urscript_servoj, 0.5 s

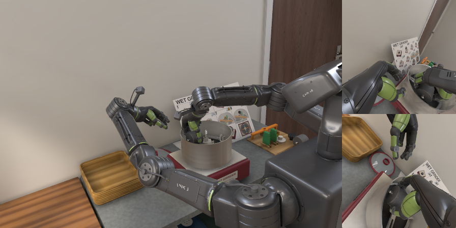R joints 104 1 -86 76 67 -96 68, 535 55 210, -4 -18 -98, 100 1 -5, 51, tips 16 13 124, 25 79 125, 7 79 125, -11 43 56, -22 42 51. L joints 82 20 -26 40 88 -94 2, 618 138 263, -40 -62 -67, -84 54 1, 26, tips 15 -26 124, 24 -67 125, 6 -68 125, -10 -40 66, -21 -39 59. Torso joints 313. Base. Camera -290 590 748, 81 -43 -40, -50 -86 -8
servoj([1.8147, 0.0188, -1.5016, 1.3255, 1.1657, -1.6668, 1.1811]) # right
rq_move(120) # right
set_thumb([0.016, 0.013, 0.124]) # right
set_index([0.025, 0.079, 0.125]) # right
set_middle([0.007, 0.079, 0.125]) # right
set_ring([-0.011, 0.043, 0.056]) # right
set_little([-0.022, 0.042, 0.051]) # right
servoj([1.4304, 0.3416, -0.4623, 0.7065, 1.5320, -1.6379, 0.0340]) # left
rq_move(185) # left
set_thumb([0.015, -0.026, 0.124]) # left
set_index([0.024, -0.067, 0.125]) # left
set_middle([0.006, -0.068, 0.125]) # left
set_ring([-0.010, -0.040, 0.066]) # left
set_little([-0.021, -0.039, 0.059]) # left
set_torso([0.313])
set_base([0.000, 0.000, 0.0000])

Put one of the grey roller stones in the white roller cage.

servoj([1.7996, 0.0457, -1.4946, 1.3568, 1.1663, -1.6505, 1.1780]) # right
rq_move(159) # right
set_thumb([0.019, 0.057, 0.110]) # right
set_index([0.022, 0.055, 0.120]) # right
set_middle([0.006, 0.056, 0.118]) # right
set_ring([-0.011, 0.043, 0.055]) # right
servoj([1.4296, 0.3422, -0.4618, 0.7081, 1.5325, -1.6378, 0.0344]) # left
set_index([0.024, -0.068, 0.126]) # left
set_base([0.000, 0.000, 0.0003])
